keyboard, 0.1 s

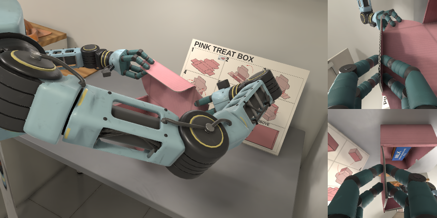R 169 465 748, -48 68 55, -76 -3 -65, 0, tips 19 -4 131, 19 9 131, -19 9 130, -19 -4 129. L -4 417 896, 92 -10 -38, 16 98 13, 0, tips 19 3 130, 19 -10 132, -19 -8 130, -19 6 131. Base. Camera 633, 6 54 84, 99 -11 0

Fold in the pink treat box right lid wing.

L> d2 f5 w1 i4 l5
